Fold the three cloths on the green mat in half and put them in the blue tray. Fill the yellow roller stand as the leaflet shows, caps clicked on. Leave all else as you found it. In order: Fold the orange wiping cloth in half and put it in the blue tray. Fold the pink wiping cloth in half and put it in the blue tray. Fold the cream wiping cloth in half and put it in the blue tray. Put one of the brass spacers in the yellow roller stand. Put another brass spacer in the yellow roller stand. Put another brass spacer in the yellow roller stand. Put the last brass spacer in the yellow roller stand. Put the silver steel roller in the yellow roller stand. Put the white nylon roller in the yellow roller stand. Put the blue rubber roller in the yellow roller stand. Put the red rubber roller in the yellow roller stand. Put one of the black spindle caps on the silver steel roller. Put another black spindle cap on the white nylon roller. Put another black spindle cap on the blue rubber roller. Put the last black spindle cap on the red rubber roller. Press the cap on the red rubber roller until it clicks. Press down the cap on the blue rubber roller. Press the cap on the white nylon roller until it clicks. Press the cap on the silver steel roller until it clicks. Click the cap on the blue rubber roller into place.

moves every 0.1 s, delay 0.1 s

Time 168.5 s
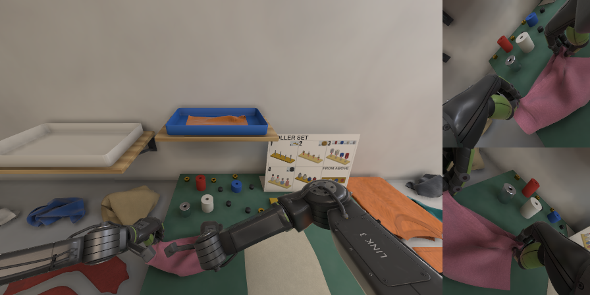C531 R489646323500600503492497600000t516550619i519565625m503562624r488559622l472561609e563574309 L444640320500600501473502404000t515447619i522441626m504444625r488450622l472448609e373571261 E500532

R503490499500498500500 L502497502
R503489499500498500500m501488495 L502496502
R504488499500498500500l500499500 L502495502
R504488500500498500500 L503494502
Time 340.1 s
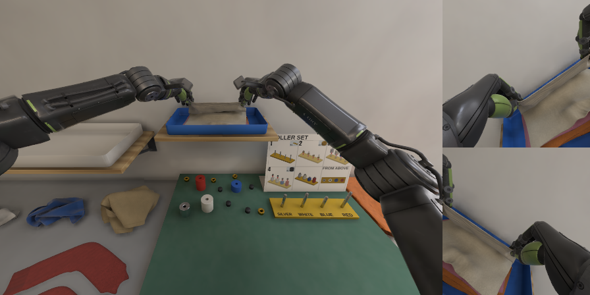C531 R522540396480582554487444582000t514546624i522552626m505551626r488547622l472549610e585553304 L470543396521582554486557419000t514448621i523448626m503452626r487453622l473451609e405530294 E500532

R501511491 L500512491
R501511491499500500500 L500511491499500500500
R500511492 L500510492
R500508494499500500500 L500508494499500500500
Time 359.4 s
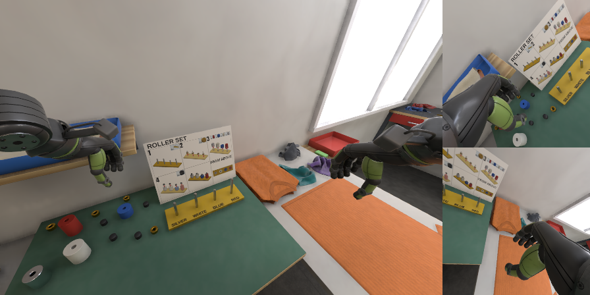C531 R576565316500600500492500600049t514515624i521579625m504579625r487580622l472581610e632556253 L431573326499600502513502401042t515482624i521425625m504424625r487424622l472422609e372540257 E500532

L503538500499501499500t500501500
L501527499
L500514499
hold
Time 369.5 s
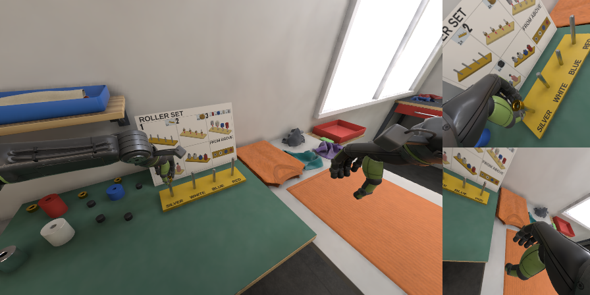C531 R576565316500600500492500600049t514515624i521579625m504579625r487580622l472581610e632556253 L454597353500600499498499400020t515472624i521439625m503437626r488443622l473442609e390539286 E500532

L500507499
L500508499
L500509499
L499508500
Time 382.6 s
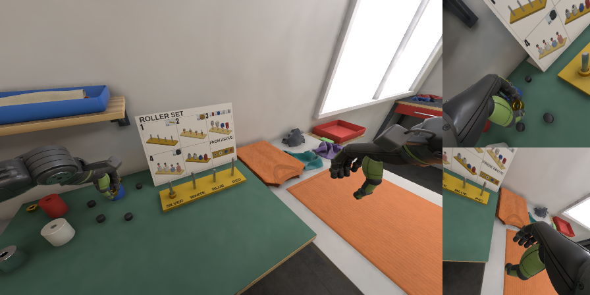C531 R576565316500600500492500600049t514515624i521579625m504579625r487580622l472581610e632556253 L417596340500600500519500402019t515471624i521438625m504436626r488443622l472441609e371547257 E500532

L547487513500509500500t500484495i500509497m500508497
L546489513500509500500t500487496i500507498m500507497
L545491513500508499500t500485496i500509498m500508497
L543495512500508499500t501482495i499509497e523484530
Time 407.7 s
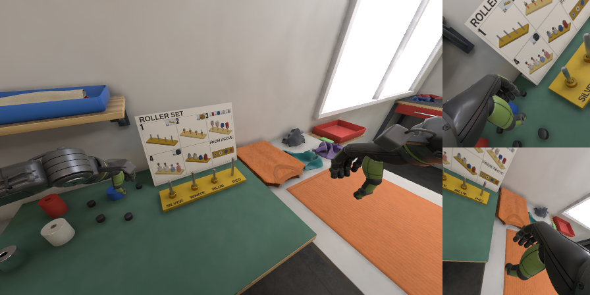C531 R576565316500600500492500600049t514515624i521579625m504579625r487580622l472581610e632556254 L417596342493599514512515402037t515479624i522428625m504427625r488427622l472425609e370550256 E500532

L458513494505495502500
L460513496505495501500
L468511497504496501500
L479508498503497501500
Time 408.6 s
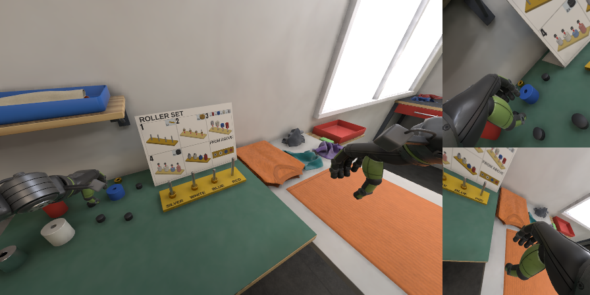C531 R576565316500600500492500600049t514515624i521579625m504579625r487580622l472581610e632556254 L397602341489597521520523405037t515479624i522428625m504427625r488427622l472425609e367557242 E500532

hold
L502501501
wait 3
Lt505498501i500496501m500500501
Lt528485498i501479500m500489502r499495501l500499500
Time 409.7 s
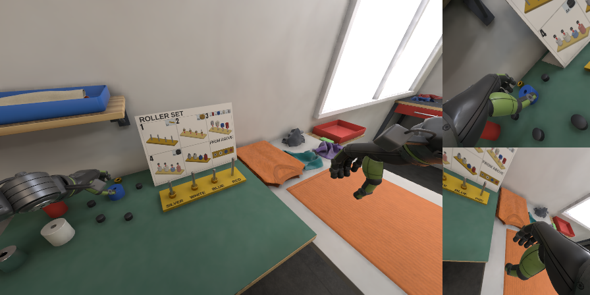C531 R576565316500600500492500600049t514515624i521579625m504579625r487580622l472581610e632556254 L398602341489597521520523405045t570435604i525373611m503377624r485390620l468409606e367557242 E500532

Lt487472479i501489490m501485489r498477483
Lt493492494i499499500m500497497
Lt497506506i494522518m499520512r500507506l499500500
Lt493521513i491554530m499567514r502547521l501517510
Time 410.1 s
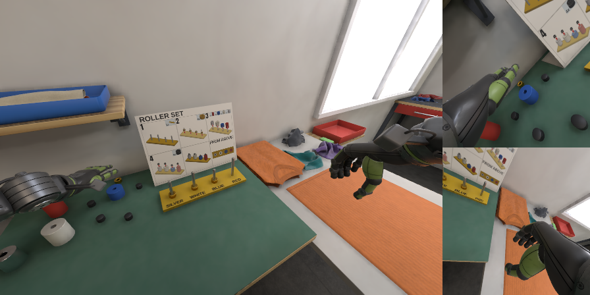C531 R576565316500600500492500600049t514515624i521579625m504579625r487580622l472581610e632556254 L398602341489597521520523405026t560399576i525360601m504354609r482358600l461382590e367557242 E500532

Lt483535512i492580521m501594481r506589502l510559509
Lt471543501i497565507m503574454r507586462l516574479
Lt473536495i501536498m502532456r504548447l512553459
Lt482521493i501511498r502512465l509518464
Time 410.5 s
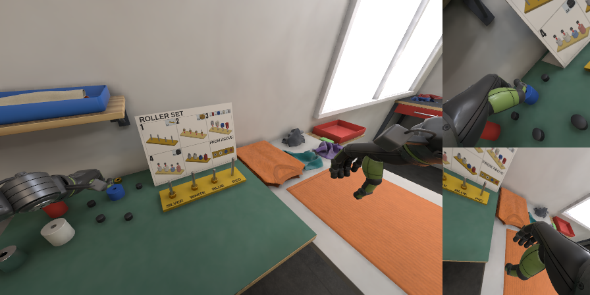C531 R576565316500600500492500600049t514515624i521579625m504579625r487580622l472581610e632556254 L398602341489597521520523405000t536439587i516442627m505454587r489456588l472455586e367557242 E500532

Li500504499m500501494
Lt496504498m500500497l501500495
L497502505t497503498i500504499
L492504515m500500499
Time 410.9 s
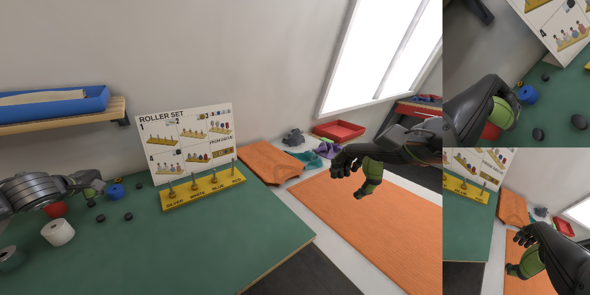C531 R576565316500600500492500600049t514515624i521579625m504579625r487580622l472581610e632556254 L398602341489597521520523405000t522454581i517449625m506456574r490460567l478461560e367557243 E500532

L488506525t499501499i500503499
L485507531e505491522
L484508533e506490525
L486508533
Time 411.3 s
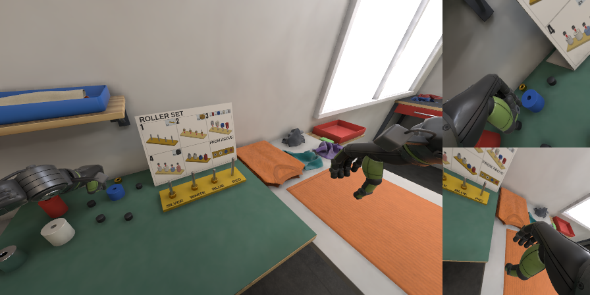C531 R576565316500600500492500600049t514515624i521579625m504579625r487580622l472581610e632556253 L392605353490597521520522405000t521455580i517452624m506456574r490460566l478461560e369554252 E500532

L489510531
L492510530
L495510528
L497510525
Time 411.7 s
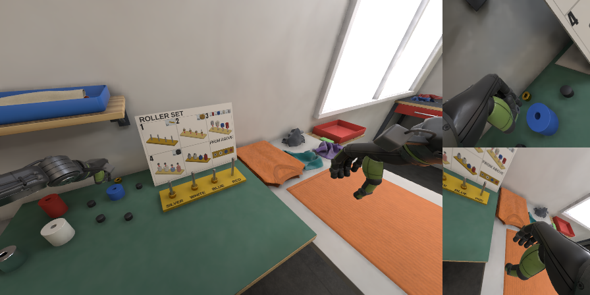C531 R576565316500600500493500600049t514515624i521579625m504579625r487580622l472581610e632556253 L388609366490597521520522405000t521455580i517452624m506456574r490460566l478461560e373552264 E500532

L498511519
L498512512
L498510507
L499508503
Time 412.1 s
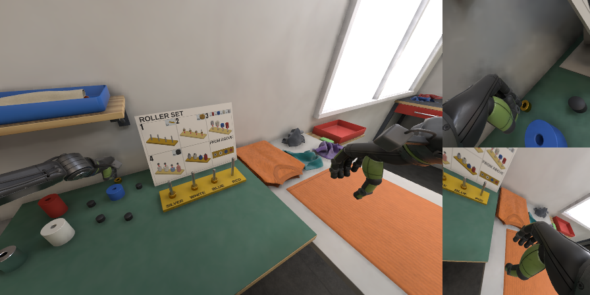C531 R576565316500600500492500600049t514515624i521579625m504579625r487580622l472581610e632556253 L386613374490597521520522405000t521455580i517452624m506456574r490460566l478461560e376553270 E500532

L500505501
hold
hold
hold
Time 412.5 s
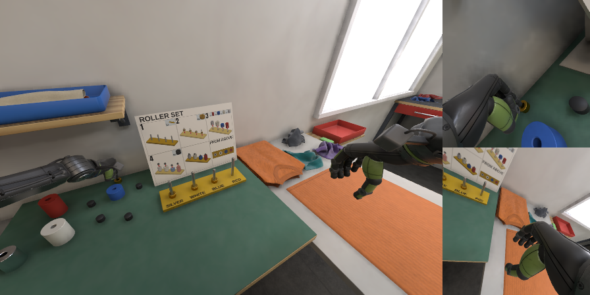C531 R576565316500600500492500600049t514515624i521579625m504579625r487580622l472581610e632556253 L386615375490597521520523405000t521455580i517452624m506456574r490460566l478461560e376553271 E500532

hold
hold
hold
L500500499
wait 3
L499503500501500501500
L499505501503500502500
L499506501
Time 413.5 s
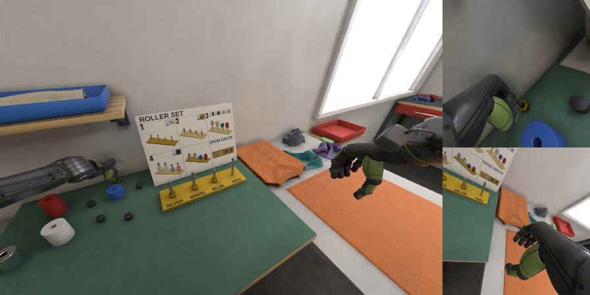C531 R576565316500600500492500600049t514515624i521579625m504579625r487580622l472581610e632556253 L386616375488597523519525405000t521455580i517452624m506456574r490460566l478461560e376554270 E500532

L499506501502501501500
L500506501
L499506500501500500500e501499502
L500504500
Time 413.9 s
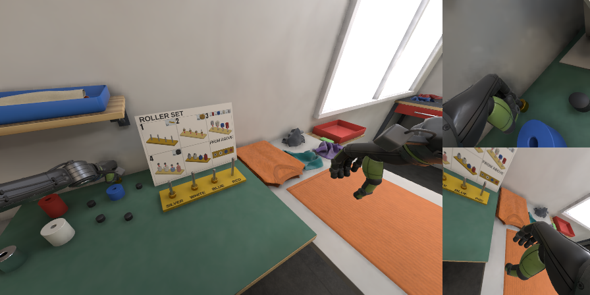C531 R576565316500600500492500600049t514515624i521579625m504579625r487580622l472581610e632556253 L385618376487596525519527406000t521455580i517452624m506456574r490460566l478461560e376555271 E500532

L500503500i500499500
L500503499
L500503499i500498501
Li499497501
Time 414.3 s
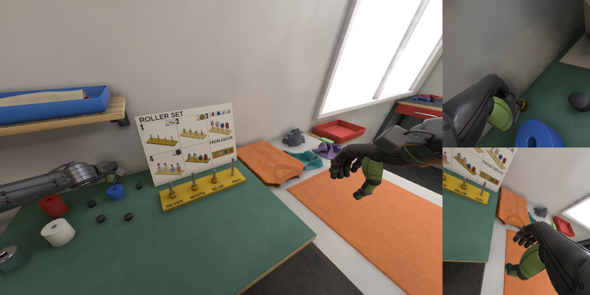C531 R576565316500600500492500600049t514515624i521579625m504579625r487580622l472581610e632556253 L385619376488596525519527406000t521455580i517451625m506456574r490460566l478461560e376555271 E500532

Li500499501
Li500503499
hold
L498502498
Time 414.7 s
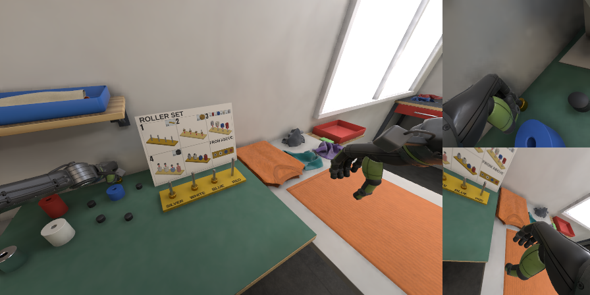C531 R576565316500600500492500600049t514515624i521579625m504579625r487580622l472581610e632556253 L386619376488596525519527406000t521455580i517452625m506456574r490460566l478461560e376555271 E500532

L496502496
L493502495
L492501494
L492501493
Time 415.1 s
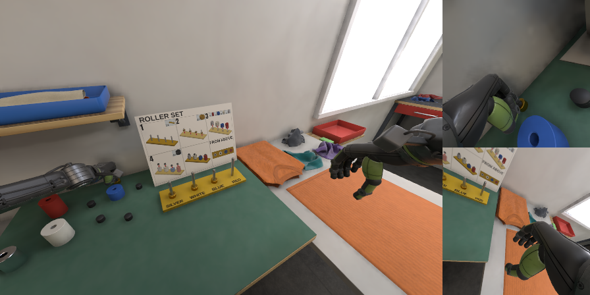C531 R576565316500600500492500600049t514515624i521579625m504579625r487580622l472581610e632556253 L383619374488596525519527406000t521455580i517452625m506456574r490460566l478461560e375555269 E500532

L493501492
L495501492
L495501492
L495501492
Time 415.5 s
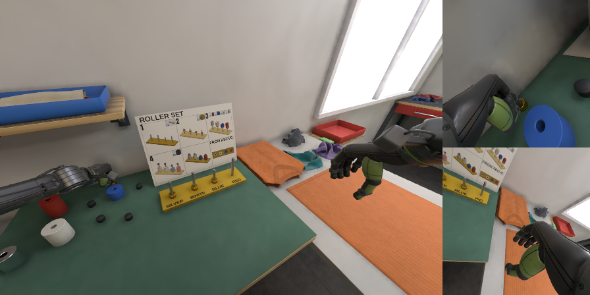C531 R576565316500600500492500600049t514515624i521579625m504579625r487580622l472581610e632556253 L381619371487596525519527406000t521455580i517452625m506456574r490460566l478461560e374555266 E500532

L496501491
L497501491499500500500
L497501492i500502499
L498501491498500499500
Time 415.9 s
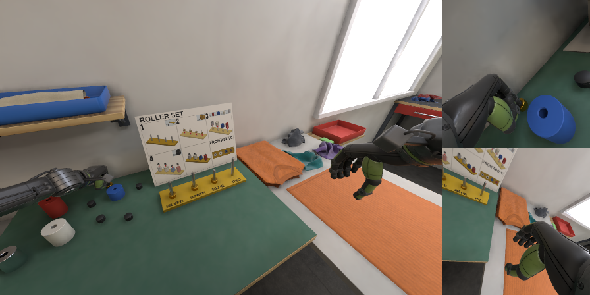C531 R576565316500600500492500600049t514515624i521579625m504579625r487580622l472581610e632556253 L379619367488596524519526405000t521455580i517452625m506456574r490460566l478461560e372556262 E500532

L498501491498500498500
L498501493498500499500i501503499
L498501495
L499501497499500500500
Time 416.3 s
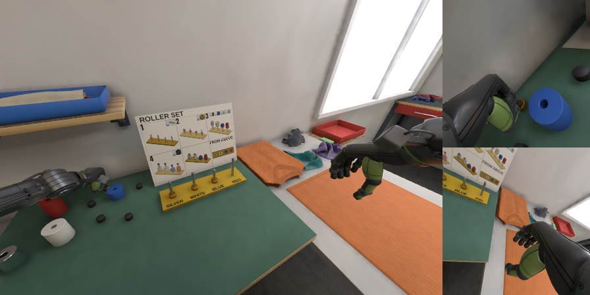C531 R576565316500600500492500600049t514515624i521579625m504579625r487580622l472581610e632556253 L379619364489597522519524405000t521455580i518452624m506456574r490460566l478461560e371556260 E500532

Li500503499
Li500503499
Li500503499
Li500501499
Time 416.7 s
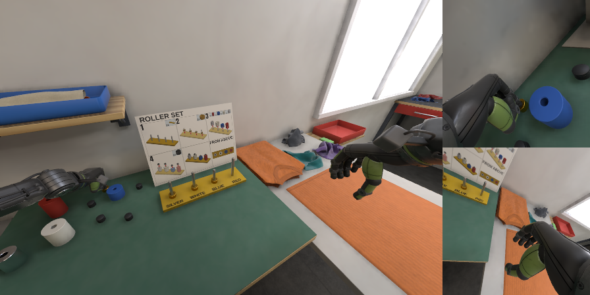C531 R576565316500600500492500600049t514515624i521579625m504579625r487580622l472581610e632556253 L379619364489597521519523405000t521455580i518455624m506456574r490460566l478461560e371556260 E500532

Li500499500
L501501500i500499500
L501502501
hold
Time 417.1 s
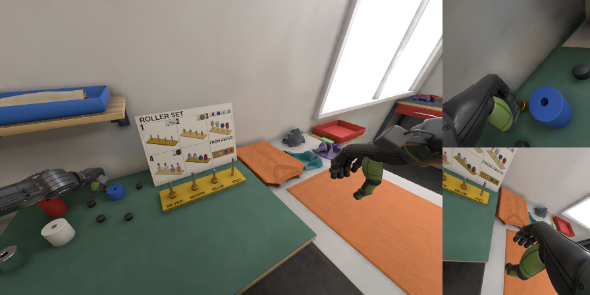C531 R576565316500600500492500600049t514515624i521579625m504579625r487580622l472581610e632556253 L379619364489597521519523405000t521456580i518455623m506456574r490460566l478461560e371556260 E500532

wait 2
Li500501500
hold
Li500502499
L500499499i500502499
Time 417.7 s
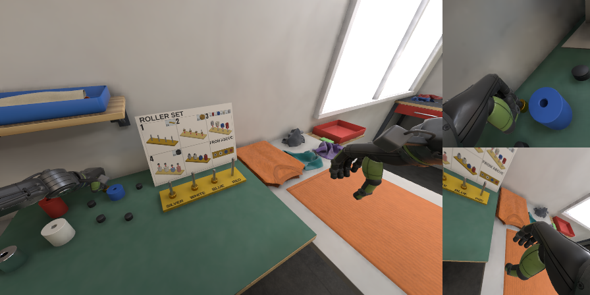C531 R576565316500600500492500600049t514515624i521579625m504579625r487580622l472581610e632556253 L379619364489597521519523405000t521456580i518456623m506456574r490460566l478461560e371556260 E500532

L500495499
L500491500
L500489499500499499500i500499501
L501489498498497498500i499497501
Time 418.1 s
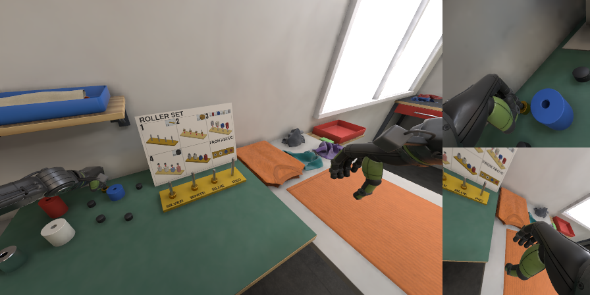C531 R576565316500600500492500600049t514515624i521579625m504579625r487580622l472581610e632556253 L379616364489597521519523405000t521456580i518457622m506456574r490460566l478461560e371555259 E500532

L502490496495496497500i499496502
L503491494491494495500
L503492492489491493500
L503495492489491494500i500499500
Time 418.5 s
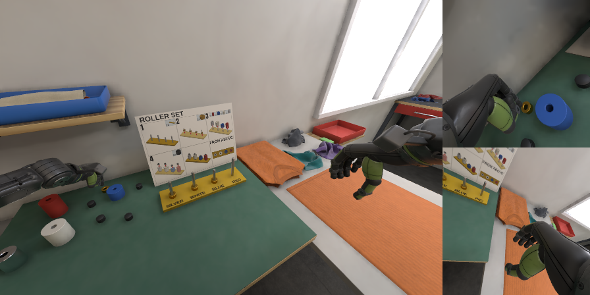C531 R576565316500600500492500600049t514515624i521579625m504579625r487580622l472581610e632556253 L380612362494599511528512405000t521456580i517453624m506456574r490460566l478461560e372553261 E500532

L502497493491492495500
L501499496495495497500
hold
L500500499
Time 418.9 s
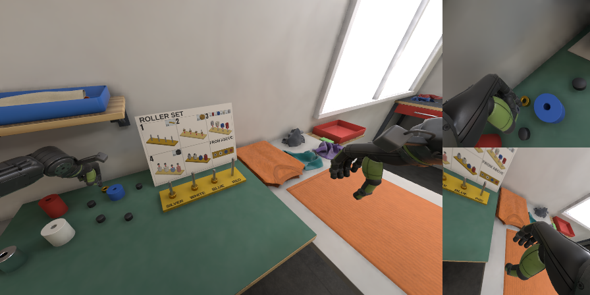C531 R576565316500600500492500600049t514515624i521579625m504579625r487580622l472581610e632556253 L381611359500600500538500407000t521456580i517452624m506456574r490460566l478461560e373551263 E500532

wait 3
Lt500500501i500501500
Lt500500511i499490503m500500507r500500502
Lt498513534i499469505m499494526r499500518l500502508
Lt495539542i501454502m498469545r498485543l500496531
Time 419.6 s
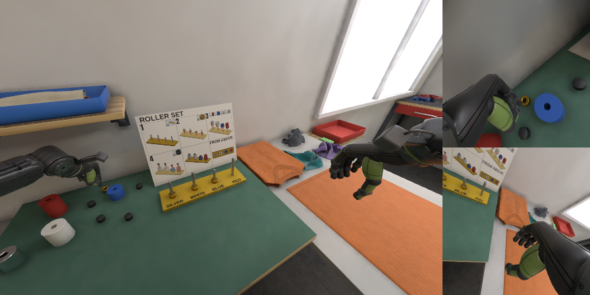C531 R576565316500600500492500600049t514515624i521579625m504579625r487580622l472581610e632556253 L381610359500600500537500407000t520457595i516439628m506456585r490461572l478462562e373551263 E500532

Lt495551529i503459497m498446540r498454551l496468547
Lt497542509i505472495m499451521r498441534l497434531
Lt499522499m500468505r499455510l496444509
Lt499509498m500485500r500477499
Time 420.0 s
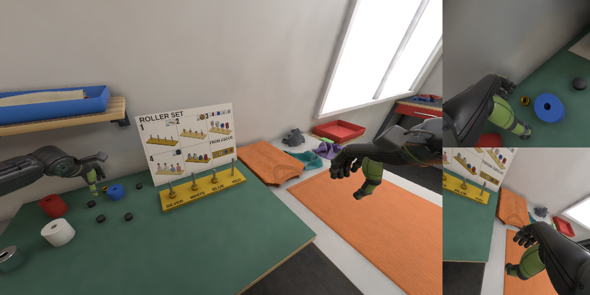C531 R576565316500600500492500600049t514515624i521579625m504579625r487580622l472581610e632556253 L381610359500600500537500407096t515509624i521395624m504400625r487405624l474405607e373551263 E500532

Lr500488498l498490495
Ll498494497
L500501500t500490501i500511501m500509500r500508499l499509504
L500501501t500488501i500515501m500512500r500512500l500510505
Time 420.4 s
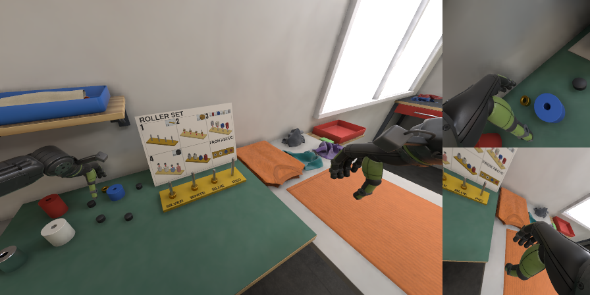C531 R576565316500600500492500600049t514515624i521579625m504579625r487580622l472581610e632556253 L381611359500600500538500407096t515510624i521398625m504396625r487396622l472401605e373551263 E500532

L500501502t500485501i500513500m500512500r500512500l501510504
L500501503t500488500i500511500m500512500r500512500l500512501e502497504
L500501503t500487500i500513500m500512500r500512500l500512500e502495503
L501500503t500488500i500512500m500512500r500512500l500509499
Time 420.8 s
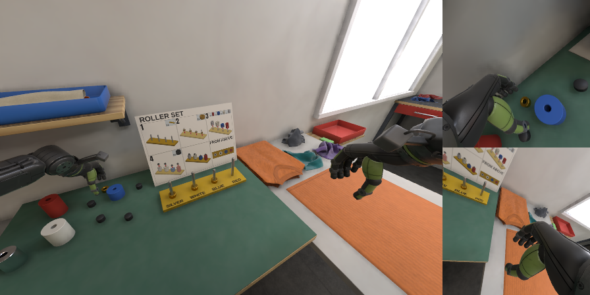C531 R576565316500600500492500600049t514515624i521579625m504579625r487580622l472581610e632556253 L381611360500600500537500407062t515492624i521416625m504413625r488414622l473419610e373550264 E500532

L500501503t500490500i500505500m500512500r500510500
L500502502t500497500i500504500m500505500r500505500
L500501502t500498500m500504500r500503500
L500501502t500498500m500501500
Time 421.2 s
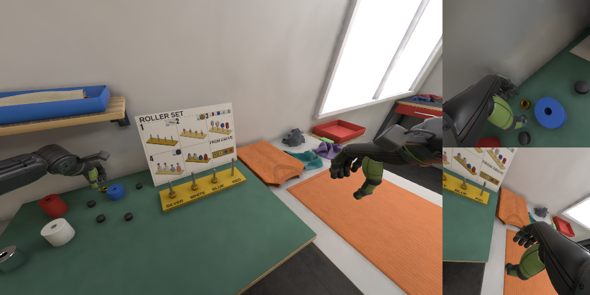C531 R576565316500600500492500600049t514515624i521579625m504579625r487580622l472581610e632556253 L381611361500600500538500407045t515484624i521424625m504423625r488423622l473422609e374550265 E500532

L500502502t500499500
L500503502t500495500i500503500m500502500
L500503502t500499500i500501500m500501500
L500503502
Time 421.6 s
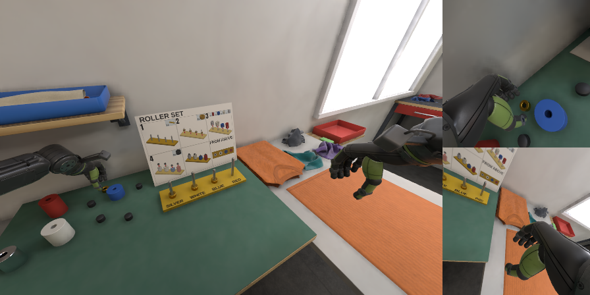C531 R576565316500600500492500600049t514515624i521579625m504579625r487580622l472581610e632556253 L381612363500600500537500407040t515480624i521426625m504425625r488424622l473422609e374550266 E500532

Li500499500
L500502501i500499500
L500503501
L500503501
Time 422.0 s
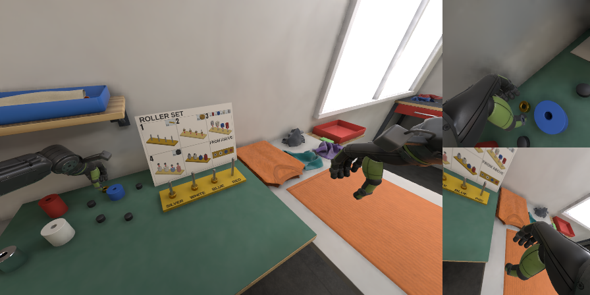C531 R576565316500600500492500600049t514515624i521579625m504579625r487580622l472581610e632556253 L381613363500600500538500407041t515481624i521425625m504425625r488424622l473422609e375550267 E500532

L500503501
L501503501
L500504500
L500504500
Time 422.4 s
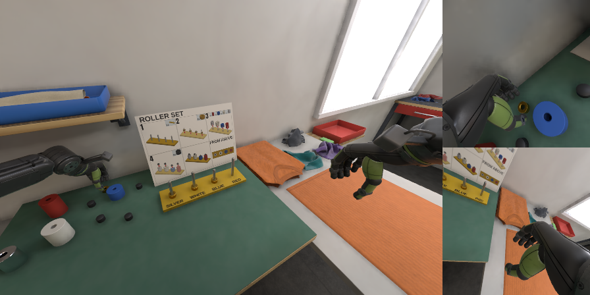C531 R576565316500600500492500600049t514515624i521579625m504579625r487580622l472581610e632556253 L381614364500600500537500407041t515481624i521425625m504425625r488424622l473422609e375550268 E500532

L500504499
L500505499
L500506499
L500507500
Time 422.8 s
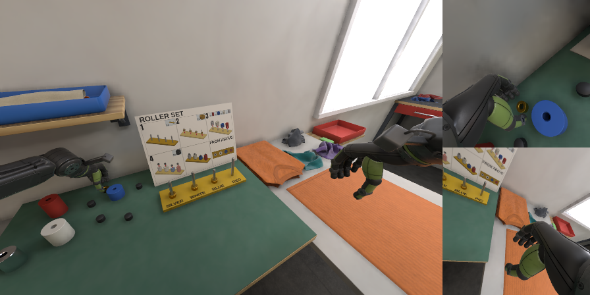C531 R576565316500600500492500600049t514515624i521579625m504579625r487580622l472581610e632556253 L381616364500600500538500407041t515481624i521425625m504425625r488424622l473422609e375551268 E500532

L500508500
L500509500
L500509499
L500507499
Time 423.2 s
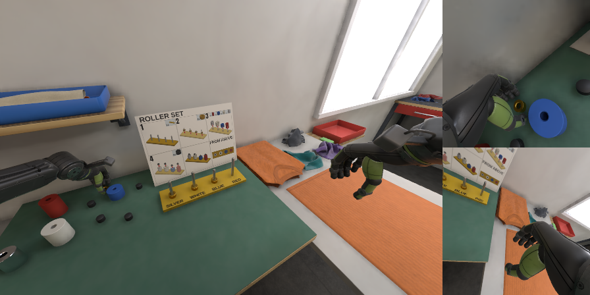C531 R576565316500600500492500600049t514515624i521579625m504579625r487580622l472581610e632556253 L380619364500600500538500407041t515481624i521425625m504425625r488424622l473422609e375552269 E500532

L500504500
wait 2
L501501499
hold
Lt500495500i500505500m500505500r500505500l500506500
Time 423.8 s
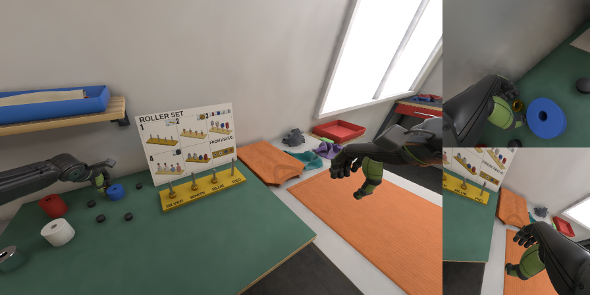C531 R576565316500600500492500600049t514515624i521579625m504579625r487580622l472581610e632556253 L381620364500600500538500407041t515481624i521425625m504425625r488424622l473422609e375552269 E500532

hold
Lt500495500i500505500m500505500r500505500l500506500
Lt500495500i500505500m500505500r500505500l500505500
Lt500495500i500505500m500505500r500505500l500505500
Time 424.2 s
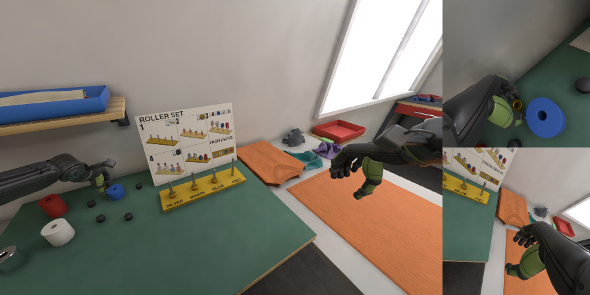C531 R576565316500600500492500600049t514515624i521579625m504579625r487580622l472581610e632556253 L381620364500600500538500407031t515477625i521430625m504431625r488429622l473429609e375552269 E500532

Lt500495500i500505500m500505500r500505500l500505500
Lt500495500i500505500m500505500r500505500l500504500
Lt500494500i500505500m500501500r500505500l500505500
Lt500498500i500501500m500501500r500506500l500505500
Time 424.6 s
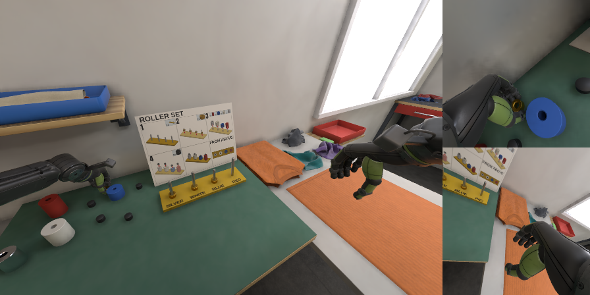C531 R576565316500600500492500600049t514515624i521579625m504579625r487580622l472581610e632556253 L381620364500600500538500407023t515473625i521436626m504435626r488436622l472435609e375552269 E500532

Lt501490497i500504498m500503498r500505500
Lt501484495i499507497m500506498
Lt501484495i499508498
Lm501506498r500501500l500501500
